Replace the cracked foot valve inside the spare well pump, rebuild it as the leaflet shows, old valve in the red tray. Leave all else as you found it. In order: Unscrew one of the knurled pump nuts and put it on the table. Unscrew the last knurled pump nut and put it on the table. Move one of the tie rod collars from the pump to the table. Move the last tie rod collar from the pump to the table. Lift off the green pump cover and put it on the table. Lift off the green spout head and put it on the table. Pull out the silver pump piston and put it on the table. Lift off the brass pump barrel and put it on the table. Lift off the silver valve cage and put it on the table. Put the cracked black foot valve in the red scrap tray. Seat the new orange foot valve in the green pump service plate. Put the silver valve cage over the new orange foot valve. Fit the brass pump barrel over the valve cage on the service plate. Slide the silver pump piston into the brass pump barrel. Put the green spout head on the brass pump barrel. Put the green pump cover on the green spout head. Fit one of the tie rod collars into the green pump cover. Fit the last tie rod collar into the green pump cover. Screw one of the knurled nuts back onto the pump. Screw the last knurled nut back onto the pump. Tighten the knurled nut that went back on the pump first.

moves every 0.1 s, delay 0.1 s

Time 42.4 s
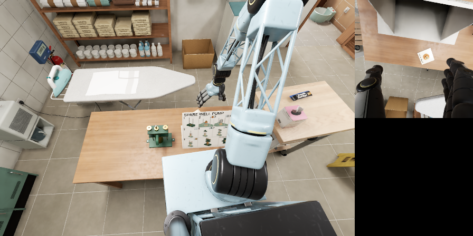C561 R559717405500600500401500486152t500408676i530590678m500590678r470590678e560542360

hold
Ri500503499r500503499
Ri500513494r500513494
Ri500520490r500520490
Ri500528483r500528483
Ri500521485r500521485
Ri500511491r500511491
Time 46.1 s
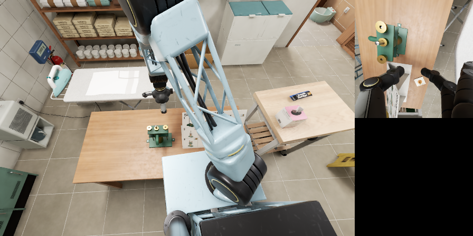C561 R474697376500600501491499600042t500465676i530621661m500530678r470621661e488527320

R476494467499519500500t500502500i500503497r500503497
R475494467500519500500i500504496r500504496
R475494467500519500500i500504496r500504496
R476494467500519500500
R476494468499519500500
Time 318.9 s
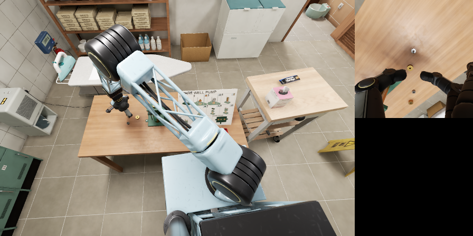C561 R403739390495600505429493570030t500472658i530625656m500525659r470623658e453577339

R491554496
R495552497
R499541499
R500526500
R500513501
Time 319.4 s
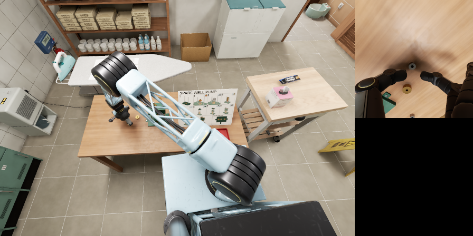C561 R399764388495600505429493570030t500472658i530625657m500525660r470623658e448597342

R501507500
R500503500
hold
R500500500
hold
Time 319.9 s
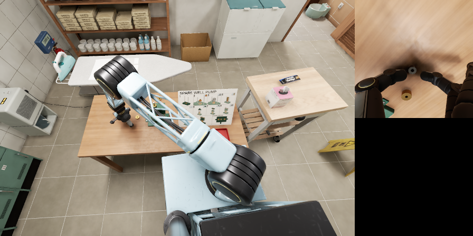C561 R399766388494600505429492570030t500472658i530625657m500525660r470623658e448599343

hold
R501508500
R501514500t500502500m500499501
R501514500t500505500m500496501
R500506500m500495500
Rt500504500m500495500
Rt500503500m500495500
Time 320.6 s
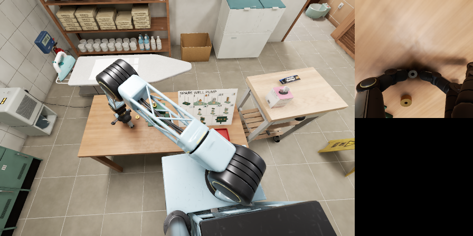C561 R399771388494600505429492570022t500476658i530625657m500521660r470623658e447603343

R500500500t500503500m500495500
Rt500503500m500495500
Rt500500499m500498499r500501499
Rt500502498i500495504m500494497r500499501
Rt500505496i500493506m500490494r500495504
Rt500506496i500493506m500490494r500491507
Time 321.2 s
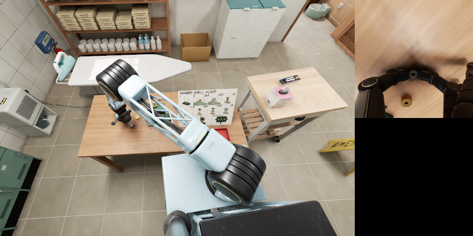C561 R399771388494600505429492570015t500478658i530622659m500516660r470622659e447603343

Rt500507497i500492506m500489495r500492507
Ri500492506r500492506
R501497500t500507497i500492506r500492506
R502484500i500492505r500495504
R503469501i500492505
